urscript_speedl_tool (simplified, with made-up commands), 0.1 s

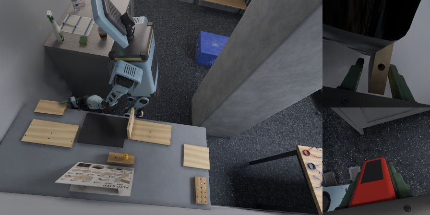R -157 1510 1247, -26 97 2, 10 1 100, 42. L -684 1289 669, -95 -1 -32, 0 -100 2, 44. Base. Camera 2058, 13 87 48, 99 -15 0

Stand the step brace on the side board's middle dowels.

right: speedl(in_tool([0.000, 0.000, 0.000, 0.00, 0.00, 0.00]), a=5)
right: rq_move(181)
left: speedl(in_tool([0.000, 0.000, 0.000, 0.00, 0.00, 0.00]), a=5)
left: rq_move(245)
set_base([0.000, 0.000, 0.00])
